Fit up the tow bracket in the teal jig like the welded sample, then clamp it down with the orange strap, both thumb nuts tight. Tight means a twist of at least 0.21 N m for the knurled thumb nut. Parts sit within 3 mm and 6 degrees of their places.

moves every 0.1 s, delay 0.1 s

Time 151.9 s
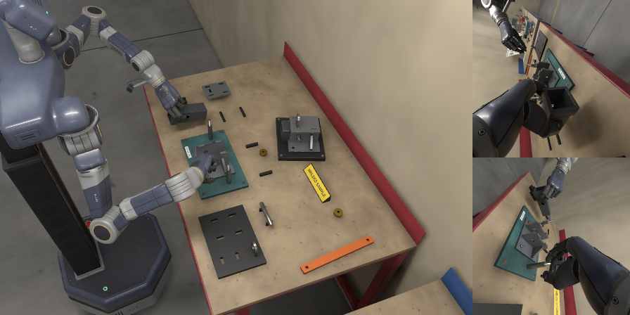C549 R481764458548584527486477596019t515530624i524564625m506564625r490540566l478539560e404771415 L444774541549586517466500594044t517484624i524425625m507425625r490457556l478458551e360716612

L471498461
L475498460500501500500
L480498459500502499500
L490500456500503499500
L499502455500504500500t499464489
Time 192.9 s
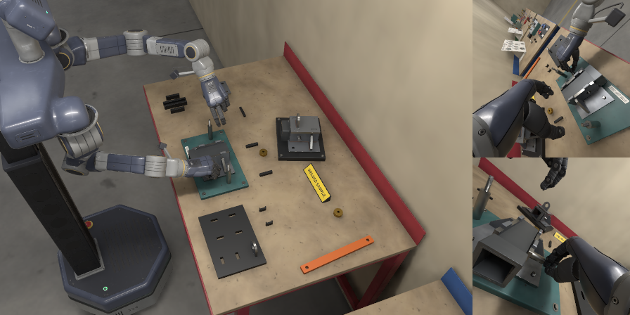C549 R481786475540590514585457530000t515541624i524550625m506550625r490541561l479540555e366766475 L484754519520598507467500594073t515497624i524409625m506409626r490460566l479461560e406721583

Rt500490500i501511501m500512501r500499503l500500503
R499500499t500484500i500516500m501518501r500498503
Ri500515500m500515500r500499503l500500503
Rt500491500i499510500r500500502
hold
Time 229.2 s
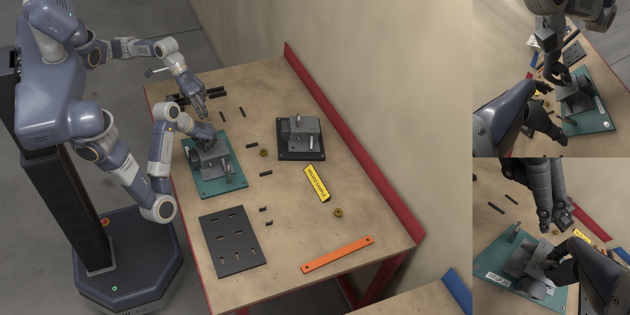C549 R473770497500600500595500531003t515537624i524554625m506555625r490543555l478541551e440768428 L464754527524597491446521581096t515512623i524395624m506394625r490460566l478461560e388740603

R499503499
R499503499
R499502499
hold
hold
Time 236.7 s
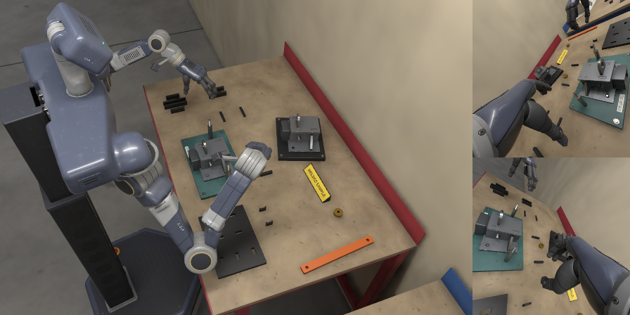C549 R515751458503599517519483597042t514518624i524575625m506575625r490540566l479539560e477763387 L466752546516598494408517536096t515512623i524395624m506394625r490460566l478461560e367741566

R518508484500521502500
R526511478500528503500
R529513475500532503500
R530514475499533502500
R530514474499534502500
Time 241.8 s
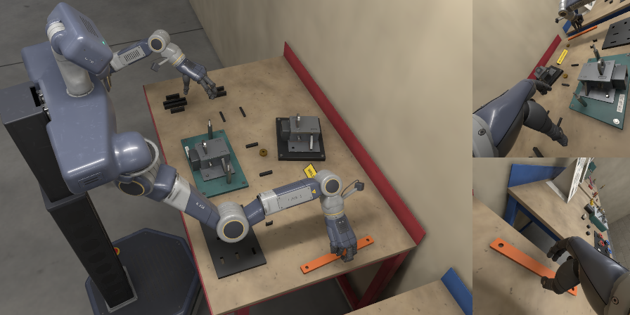C549 R583787404500600500542500409042t514518624i524575625m506575625r490540566l479539560e497748404 L466752545516598494408517536096t515512623i524395624m506394625r490460566l478461560e366741566

R499516500
R499511500
R499506500
R499502500
hold
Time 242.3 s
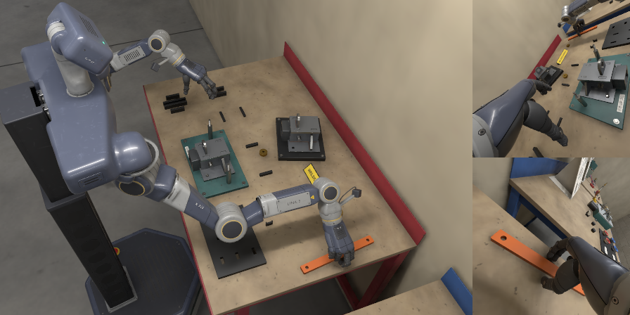C549 R583795404500600500542500409042t514518624i524575625m506575625r490540566l479539560e496750405 L466752545516598494408517536096t515512623i524395624m506394625r490460566l478461560e366741566

Rt501504500i500496500m500496500
Ri500495500m500495500
Rt500504500
Rt500504500i500495500m500495500
Ri500495500m500495500
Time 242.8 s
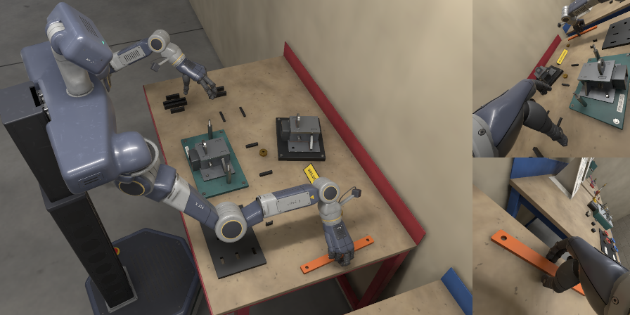C549 R583795404500600500542500409034t515521624i524571625m506570625r490540566l479539560e496750405 L466752545516598494408517536096t515512623i524395624m506394625r490460566l478461560e367741566

Rt500504500i500495500m500495500
Rt500504500i500495500m500495500
Rt500504500i499494500m501500500
Rt500504500i499494500m500501500
R498501500t500504500i500499500
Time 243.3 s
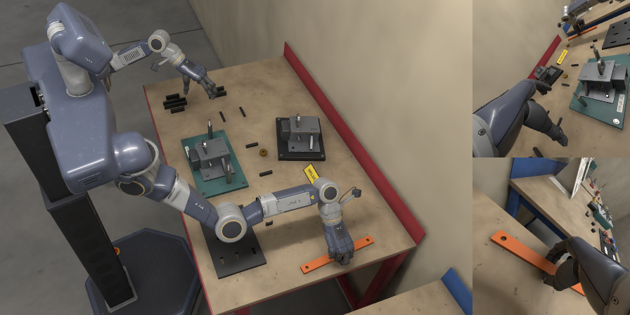C549 R584794404500600500542500409024t515526624i524565626m506566626r490540566l479539560e496750405 L466752545516598494408517536096t515512623i524395624m506394625r490460566l478461560e367741566

Rt500504499i499496499m500496499
R498502500500500501500t501512497i499492498m500492498r500500497l500500498
Rt502519494i498487496m500489496
Rt502520494r500500497l501500497
Rt502521493i498487496m499489496r500500497l501501497
hold
Rr500500497l500500498
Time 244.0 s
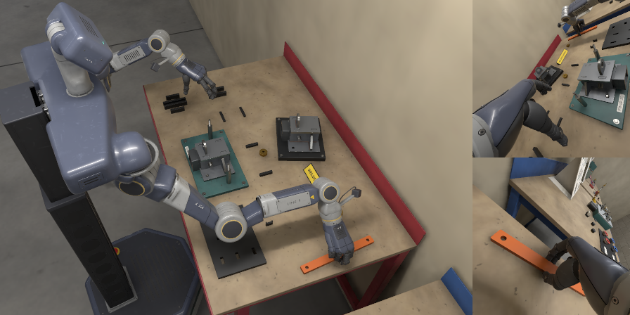C549 R583794404500600500542500409021t515528624i524564626m507564625r490540562l479539556e496750405 L466752545516598494408517536096t515512623i524395624m506394625r490460566l478461560e367741566

Rr500501497l500500498
hold
Rr500501497l500501498
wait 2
Rr500501498l500501498
hold
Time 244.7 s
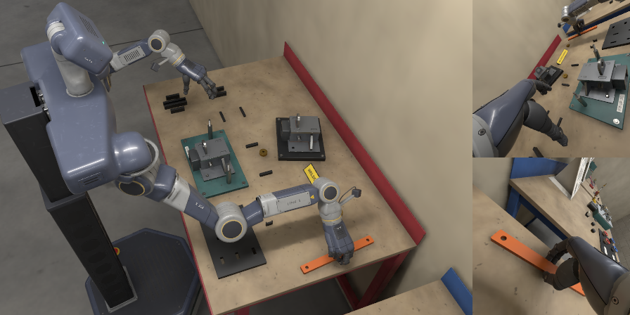C549 R583794404500600500542499409020t515529624i524564626m506564625r490542556l478541551e496750405 L466752545516598494408517536096t515512623i524395624m506394625r490460566l478461560e367741566

hold
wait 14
R498498500 L492499499500505500500
R498494501500499500500 L485499499500510500500
R494488507500496500500e498502495 L483499499500511500500
R488481515500493500500 L483500499500510500500
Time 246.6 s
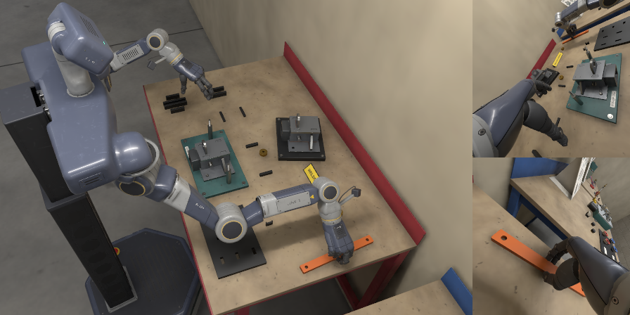C549 R583794404500600500543500410020t515529624i524564626m506564625r490542556l478542551e496750405 L463752545516598492412517544096t515512623i524395624m506394625r490460566l478461560e365742565

R481479525501488500500 L488500500500506500500
R475479534502483501500
R472481538502480501500t501520494r500501500
R472482539502480501500
R472483539502480501500e490508500
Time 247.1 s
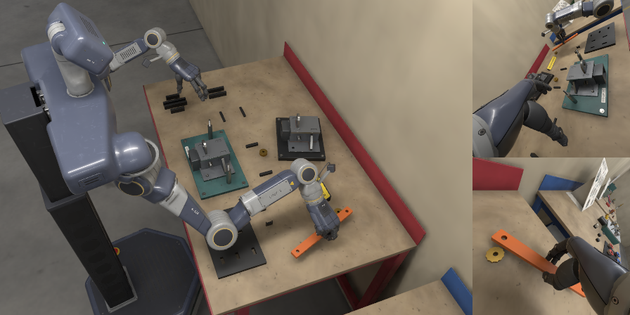C549 R571785421498600502567502426020t515528624i524564626m506564625r490543556l478542551e489758403 L459752545515598491416517551096t515512623i524395624m506394625r490460566l478461560e363742564

R471483539502480502500e492506501
R471483539502480502500e495505503
R472483540502480501500e497504504
R472483539502480501500e498502506
R471484538502481502500e499501507
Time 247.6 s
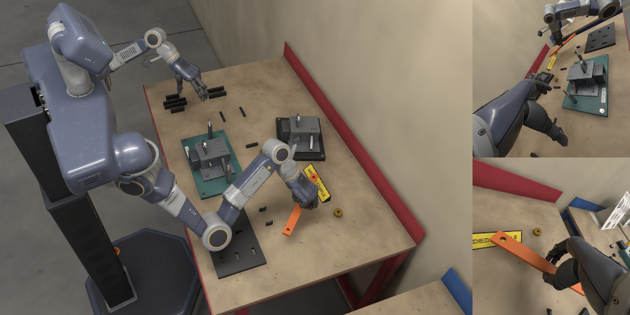C549 R555776444495600504590506457021t515528624i524563626m506564625r490543556l478542551e484762404 L459752545515598491415517551096t515512623i524395624m506394625r490460566l478461560e363742564

R468485536502483501500e500501507
R465485534501485500500e500502508
R462486531500488499500e500502510
R461486530500489499500e500501511
R461487530500489499500e501499513
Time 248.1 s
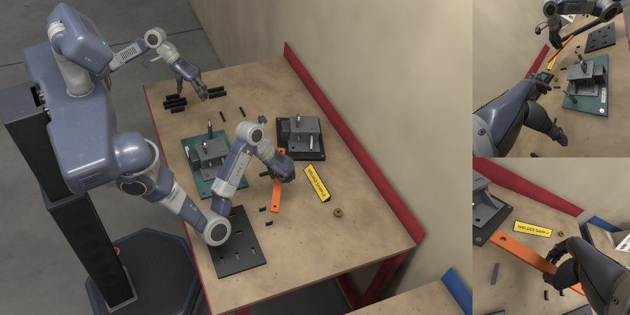C549 R535770463495600503599506485021t514528624i524563626m506564625r490543556l478542551e483763408 L459752545515598491415517551096t515512623i524395624m506394625r490460566l478461560e363742564

R462488529500490499500e503498514
R468489524500491500500
R475490519499493500500
R478491518500494499500e515488504
R474489521501493499500e539465491
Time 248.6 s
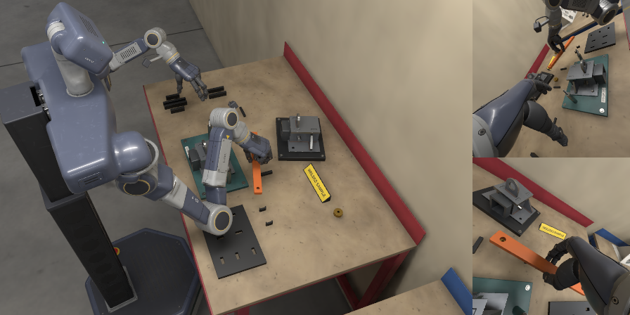C549 R516764478496600502600503504021t514528624i524563626m506564625r490543556l478542551e486761415 L459752545515598491415517551096t515512623i524395624m506394625r490460566l478461560e363742564

R467488524500491499500t502522493i499489496e547451495
R463489525499490499500e538452511
R461488529499489499500e527459524
R461487530500490500500e517464533
R462486529500490500500e510469535
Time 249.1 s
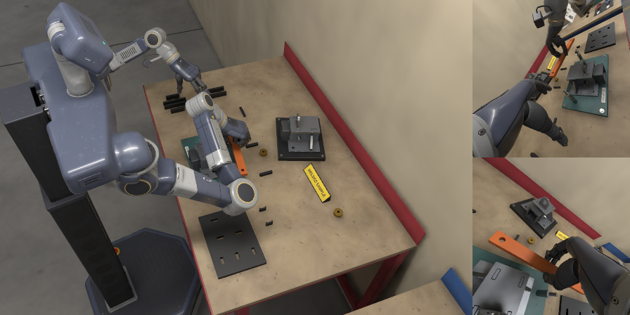C549 R499760492499600500598501521020t514528624i524563625m506564625r490543556l478542551e503741419 L459752545515598491415517551096t515512623i524395624m506394625r490460566l478461560e363742564

R468488523500491499500e504477531
R478491516500494499500e501486523
R488494509500497500500e500491514
R495496502
hold
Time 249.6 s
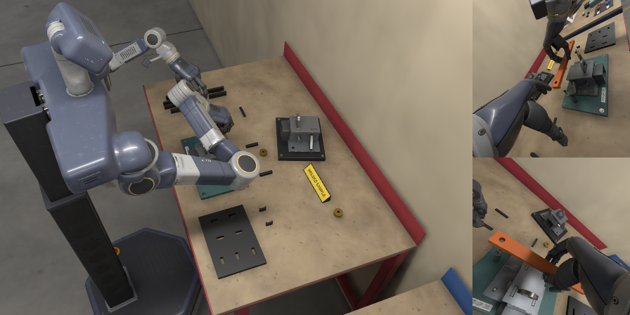C549 R486756502500600499595500532020t514528624i524563625m506564625r490543556l478542551e505730435 L459752545515598491415517551096t515512623i524395624m506394625r490460566l478461560e363742564

hold
Rt504522493
hold
hold
L499499498
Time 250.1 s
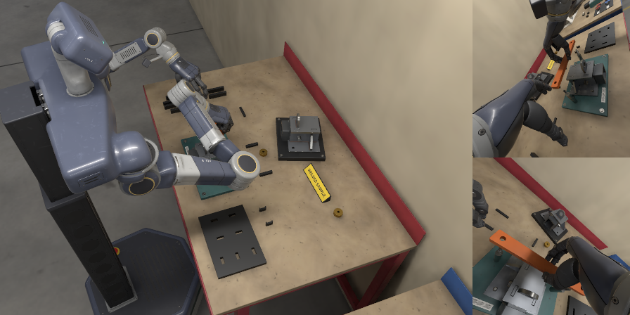C549 R486756502500600499595500532021t515528624i524563625m506564625r490543556l478542551e505730435 L459752545515598491415517551096t515512623i524395624m506394625r490460566l478461560e363742564

hold
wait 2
R500496499 L500498498
R500491499e501492499 L500492498e501491502
R499482499e500484499 L499484499e501482501
R499475498e500478500 L499477499e501478501
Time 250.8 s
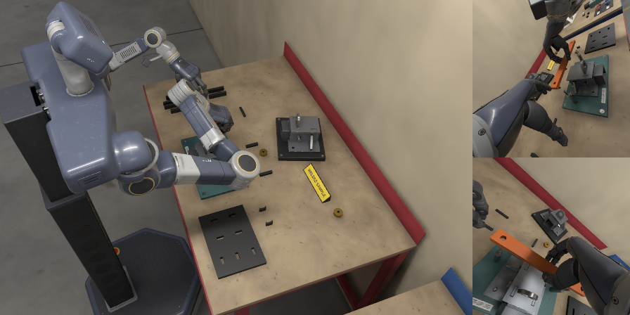C549 R486754502500600499595500532021t515528624i525563625m506564625r490543556l478542551e505729435 L459750545515598491416517551096t515512623i524395624m506394625r490460566l478461560e363741564

R499473498e501477501 L499474498e503477502
R499473498e501477501 L499474498e503477503
R499475499e501478500 L499478498e502478502
R500479499e500480499 L499482499e501481500
R500486498e500484497 L499488499500500500500e500485498
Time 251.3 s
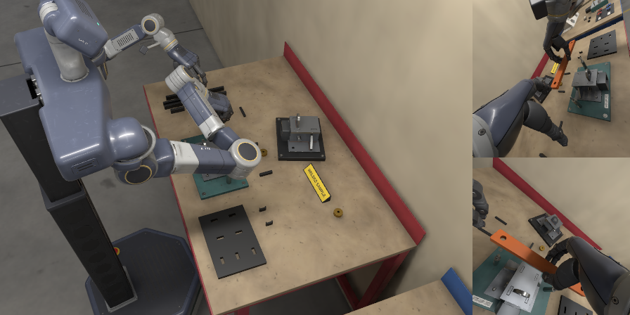C549 R486741502500600499595500532021t515528624i525563625m506564625r490543556l478542551e505716435 L459737545515598491415517551096t515512623i524395624m506394625r490460566l478461560e363728565

R499494498
hold
L500499498
hold
hold
